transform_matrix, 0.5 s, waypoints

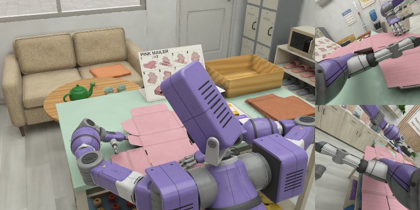R 373 -88 791, 3 11 -99, 29 95 11, 96, tips 122 1 31, 27 141 99, 4 153 101, -17 145 97. L 626 182 800, -12 -24 -96, -16 96 -22, 96, tips 122 -1 31, 26 -142 99, 5 -151 105, -17 -143 100. Base. Camera -485 450 1679, 81 -32 -48, -37 -93 -1
right matrix: -0.956 0.290 0.033 0.373 0.292 0.951 0.106 -0.088 -0.001 0.111 -0.994 0.791; gripper: 0.096; thumb: 0.122 0.001 0.031; index: 0.027 0.141 0.099; middle: 0.004 0.153 0.101; ring: -0.017 0.145 0.097
left matrix: -0.980 -0.161 -0.120 0.626 -0.129 0.962 -0.239 0.182 0.154 -0.219 -0.964 0.800; gripper: 0.096; thumb: 0.122 -0.001 0.031; index: 0.026 -0.142 0.099; middle: 0.005 -0.151 0.105; ring: -0.017 -0.143 0.100
base: 0.000 0.000 0.000

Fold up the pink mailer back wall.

right matrix: -0.956 0.291 0.029 0.373 0.292 0.951 0.100 -0.089 0.002 0.104 -0.995 0.794; thumb: 0.122 0.001 0.032; middle: 0.004 0.146 0.110; ring: -0.017 0.143 0.099
left matrix: -0.985 -0.139 -0.098 0.629 -0.092 0.921 -0.378 0.163 0.143 -0.363 -0.921 0.788; index: 0.026 -0.141 0.099
